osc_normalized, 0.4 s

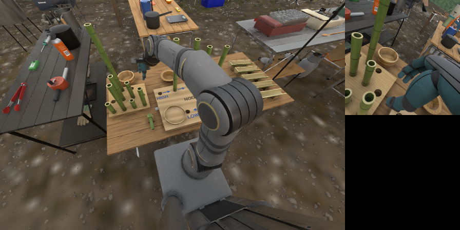R 499 144 244, -2 30 -95, 100 7 0, 40, tips 13 13 104, 18 65 105, 3 65 105. Base. Head -17 59. Camera 4 139 630, 50 -15 -85, -29 -96 0

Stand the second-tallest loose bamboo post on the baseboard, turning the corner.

[-0.003, 0.002, -0.139, 0.000, 0.000, 0.000, 0.01, 0.000, 0.000, 0.000, 0.000, 0.000, 0.000, 0.000, 0.000, 0.000, 0.000, 0.000, 0.000, 0.000, 0.000]
